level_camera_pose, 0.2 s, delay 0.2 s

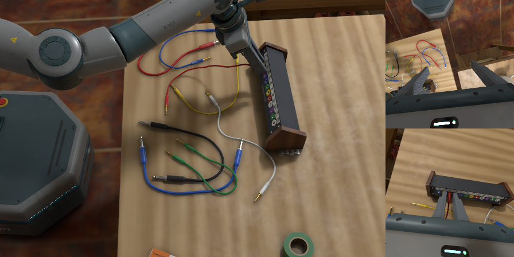R 151 871 772, 47 88 3, 6 0 -100, 19. L -50 651 1029, 0 100 0, 6 0 100, 128. Camera 1778, -1 83 56, 100 2 0
R538718443547588503506500400019 L488663507500600500506500600128

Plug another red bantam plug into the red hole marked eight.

R531709443546589499500499400019 L488663515500600500505500600128
